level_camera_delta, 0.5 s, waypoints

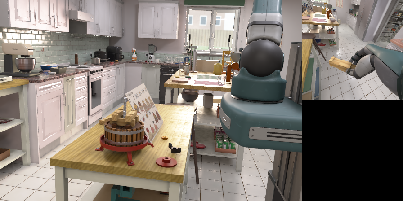R 516 181 1410, -29 86 41, 81 0 58, 18, tips 15 31 123, 21 63 125, 4 64 124. Base. Camera 531, 1 21 98, 100 -4 0

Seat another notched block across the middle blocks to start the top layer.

R500500500500500500484t504528489i499481493m501492497 B500500525
